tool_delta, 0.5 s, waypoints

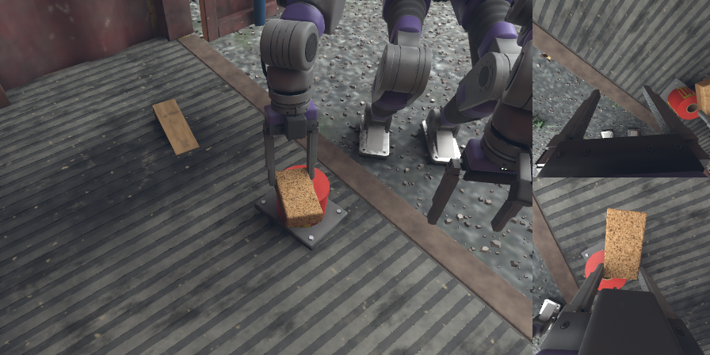R 45 548 501, 4 98 -21, -98 0 -21, 61. L 290 479 352, 0 100 0, -99 0 14, 80. Camera 691, 0 74 67, 100 0 0

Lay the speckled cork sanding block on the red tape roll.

R442483494508499464490
